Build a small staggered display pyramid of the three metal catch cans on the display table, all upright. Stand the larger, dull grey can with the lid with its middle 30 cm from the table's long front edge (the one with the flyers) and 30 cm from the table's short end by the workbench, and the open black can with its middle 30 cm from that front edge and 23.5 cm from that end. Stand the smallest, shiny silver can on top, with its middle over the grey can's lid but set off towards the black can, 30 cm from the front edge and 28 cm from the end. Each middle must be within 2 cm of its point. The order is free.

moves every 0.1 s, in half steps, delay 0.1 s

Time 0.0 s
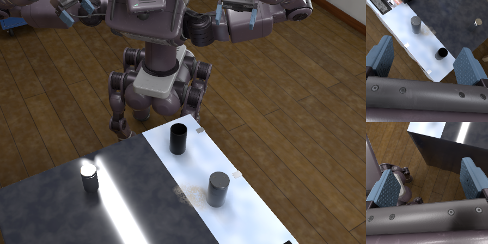C546 R418697563569557456446501416094e320719613 L546667515482555419403506525094e616689590

hold
L500516486502498500500e503508482
L499538465506498499500e506514464
L498562445512496500500e502510464
L498576435514494500500e498500471
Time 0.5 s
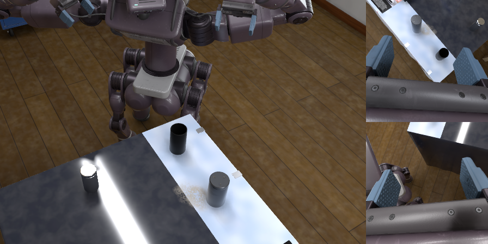C546 R418697563569557456446501416094e320719613 L545674508483559421403505524094e617691585

L499580431516492499500
L499580429516492499500
L499584427516492499500
L497584427516492500500
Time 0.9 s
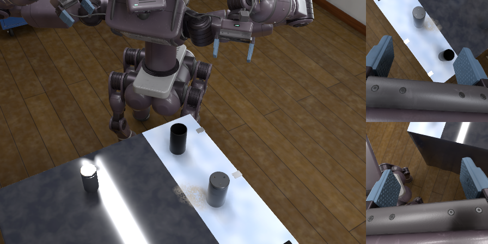C546 R418697563569557456446501416094e320719613 L545691494488568428402503519094e616689577

L499582429518492501500
L499582429518492499500
L499582429518492499500
L499582429518492499500
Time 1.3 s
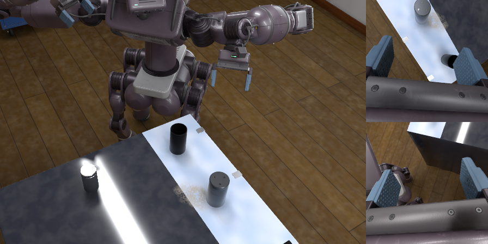C546 R418697563569557456446501416094e320719613 L544708479492577437401501514094e613691563

L499582431518492499500
L499582431516492500500
L497582429516494500500
L499580429516494499500
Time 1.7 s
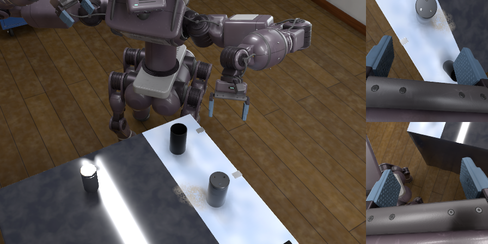C546 R418697563569557456446501416094e320719613 L544725464495584447400500509094e609699548

L497582429518492499500
L499580431516492499500
L499580431514494500500
L499580429514494500500
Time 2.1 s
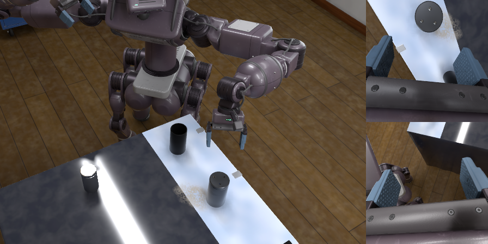C546 R418697563569557456446501416094e320719613 L544742450498590457400500504094e602710533

L497576431512494500500
L496568435506496499500e461540451
L499546455502498498500
L499516480
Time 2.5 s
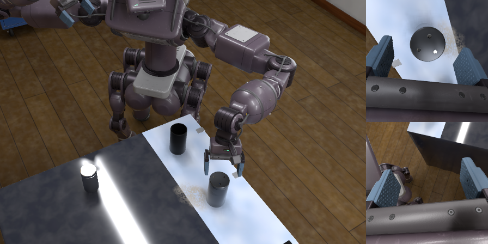C546 R418697563569557456446501416094e320719613 L543757437500593464400500501094e595719523

L501500496
hold
hold
L498522502
